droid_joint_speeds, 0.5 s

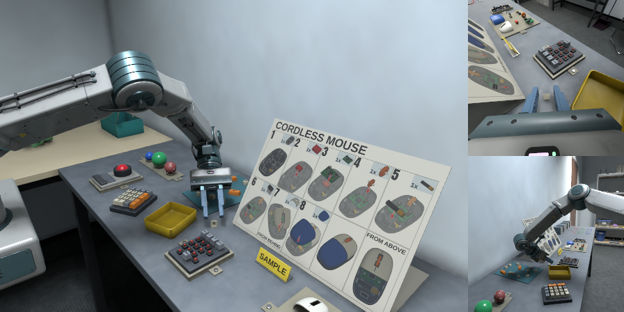R joints 28 68 42 84 105 -96 160, 557 -167 38, -39 -66 -64, -86 51 0, 30. Torso joints 528. Camera 138 -791 505, 57 73 -38, 79 -62 -1

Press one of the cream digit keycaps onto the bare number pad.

[-0.02, 0.05, -0.03, -0.03, -0.02, 0.03, 0.02, 0.73, 0.000]
